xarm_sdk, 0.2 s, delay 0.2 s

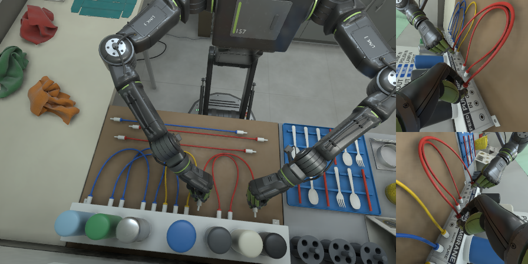R 640 -138 83, 63 1 -78, -2 100 -1, 0, tips 15 40 122, 16 63 127, 7 45 63, -10 43 56, -21 37 54. L 644 48 83, 62 0 -78, 0 100 0, 0, tips 15 -37 123, 16 -60 126, 7 -44 67, -9 -40 59, -21 -37 54. Base. Camera 724 -156 810, -40 -1 -92, -9 100 3
right.set_servo_cartesian([639.5, -137.5, 82.7, -179.3, 38.9, -178.4])
right.set_gripper_position(0)
right.move_thumb(15.2, 39.7, 122.4)
right.move_index(16.4, 62.8, 127.0)
right.move_middle(6.6, 44.5, 62.7)
right.move_ring(-10.1, 43.1, 56.2)
right.move_little(-20.9, 37.4, 53.9)
left.set_servo_cartesian([643.9, 48.3, 82.9, -179.8, 38.4, -179.8])
left.set_gripper_position(1)
left.move_thumb(14.9, -37.0, 123.1)
left.move_index(15.9, -60.0, 125.9)
left.move_middle(6.6, -44.2, 66.6)
left.move_ring(-9.5, -39.9, 58.8)
left.move_little(-21.4, -37.4, 54.4)
base.move(0.0, 0.0, 0.0)

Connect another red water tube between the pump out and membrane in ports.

right.set_servo_cartesian([646.0, -140.1, 40.9, -179.7, 38.0, -177.4])
right.move_thumb(19.3, 61.6, 112.4)
right.move_index(18.9, 41.6, 119.7)
right.move_ring(-10.6, 42.6, 55.5)
right.move_little(-20.3, 37.4, 53.9)
left.set_servo_cartesian([651.0, 50.1, 41.8, -179.6, 38.8, -178.7])
left.set_gripper_position(0)
left.move_thumb(18.1, -61.5, 112.1)
left.move_index(19.7, -35.0, 115.5)
left.move_ring(-9.6, -40.0, 58.6)
left.move_little(-21.1, -37.3, 54.4)
base.move(-0.1, 0.0, 0.0)
